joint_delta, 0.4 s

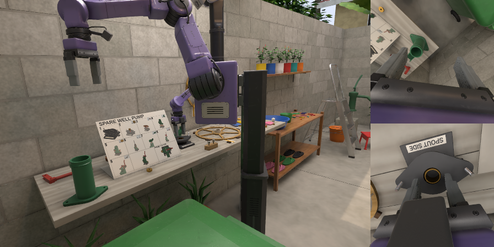R joints 138 78 10 125 -77 -70 -83, 345 -345 881, -7 4 -100, 60 80 -1, 50. L joints 163 -16 -43 97 54 -98 -14, 425 405 1273, 0 0 -100, 0 100 0, 94. Torso joints 824. Base. Camera -51 998 1282, 25 -94 -23, -97 -24 -5

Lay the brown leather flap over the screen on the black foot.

R623639616545670177844504 L498502500497500499501500 B500500500
